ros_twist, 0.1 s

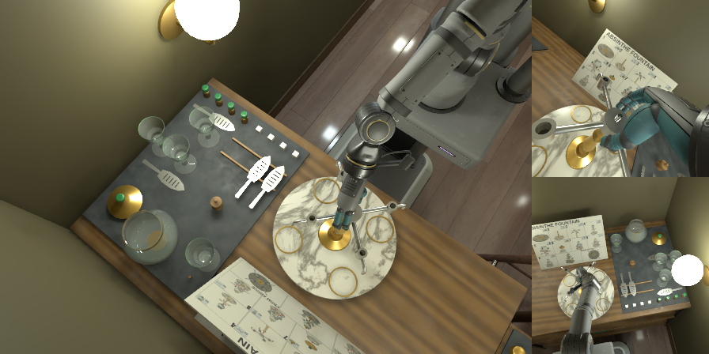R 494 5 246, 0 23 -97, 100 6 1, 53, tips 12 6 104, 20 72 106, 5 72 105. Base. Camera 770 -11 1044, -27 -21 -94, -61 79 0

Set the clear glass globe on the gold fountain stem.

twist: {linear: {x: 0.002, y: -0.008, z: 0.083}, angular: {x: 0.00, y: 0.00, z: 0.00}}
gripper: {position: 0.052}
thumb: {thumb_x: 0.000, thumb_y: 0.000, thumb_z: 0.000}
index: {index_x: 0.000, index_y: 0.000, index_z: 0.000}
middle: {middle_x: 0.000, middle_y: 0.000, middle_z: 0.000}
cmd_vel: {linear: {x: 0.000, y: 0.000}, angular: {z: 0.00}}
